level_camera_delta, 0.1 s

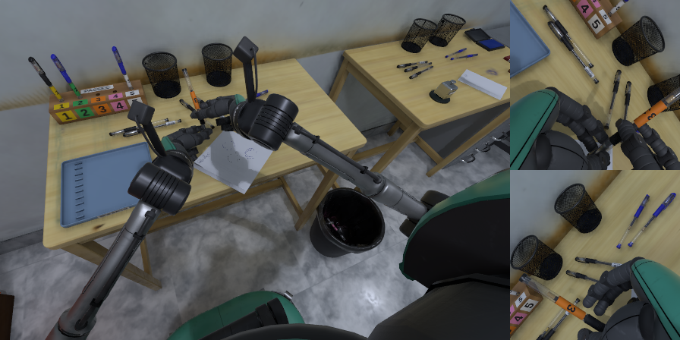R -88 349 380, -87 44 22, 40 38 83, 21, tips 15 29 125, 24 65 126, 6 65 126, -10 41 64, -22 39 58. L -85 385 354, 56 30 77, 78 -49 -38, 5, tips 15 -37 124, 23 -57 125, 6 -56 125, -10 -42 57, -22 -41 52. Base. Head -24 46. Camera 1227, 6 83 56, 100 -8 0

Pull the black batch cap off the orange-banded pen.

R499500501499500499489t500507500i500494500m500495500r500499502l501500501 L500500500500500500495t502483494i498509497m500508496r499499499l500500499 B500500500 E500499
